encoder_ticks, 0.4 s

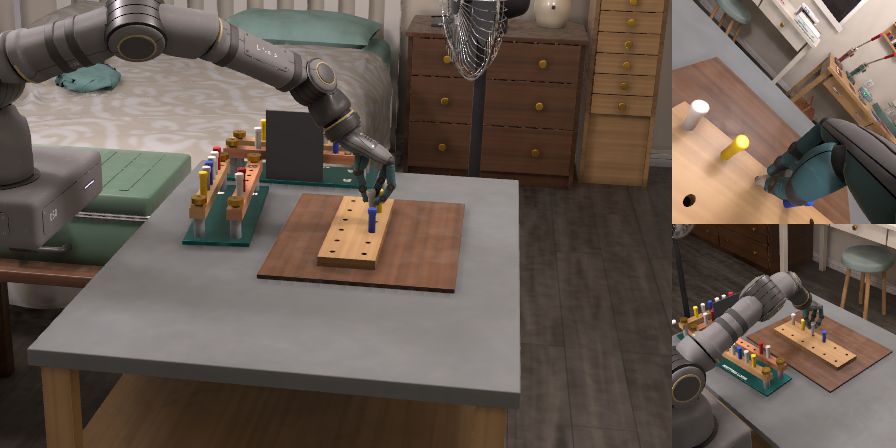R joints 5 64 45 68 -83 45 70, 648 177 68, 0 0 -100, 99 -10 0, 3, tips 12 28 104, 17 40 105, 4 47 105. Torso joints 515. Base. Camera 834 -1588 662, -13 93 -34, 99 15 2
2105,2779,2556,2820,1100,2556,2849,3,12,28,104,17,40,105,4,47,105,515,0,0,2048

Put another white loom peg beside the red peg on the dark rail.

2162,2600,2579,3109,1062,2553,3034,0,14,37,102,17,40,104,4,44,104,515,0,0,2048
